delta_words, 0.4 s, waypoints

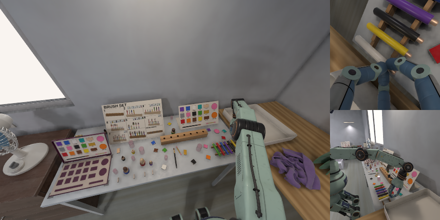R 533 691 469, 11 84 -52, -16 54 83, 2, tips 0 -4 145, 11 4 146, -10 4 146. Base. Camera 730, 0 67 75, 100 0 0

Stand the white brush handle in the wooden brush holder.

R up 10 near 1 tipaway 0 close 2t500504498i488496494m511496494
